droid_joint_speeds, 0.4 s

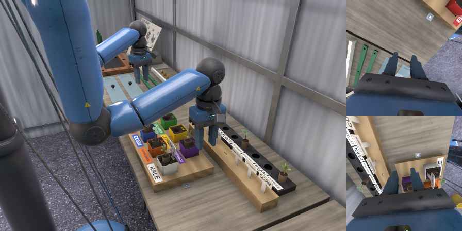R joints 9 -6 116 0 -110 -88, 389 -260 996, 0 1 -100, -99 17 0, 34. L joints 10 5 105 0 -110 90, 453 282 1001, 0 0 -100, -98 -17 0, 35. Torso joints 845. Base. Camera -31 -737 1457, 47 73 -50, 84 -55 -1

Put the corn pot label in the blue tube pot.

[0.52, 0.42, -0.57, 0.00, 0.15, -0.52, 0.63, 0.00, 0.00, 0.00, 0.00, 0.00, 0.00, 0.62, 0.000, 0.000, 0.000, 0.000]
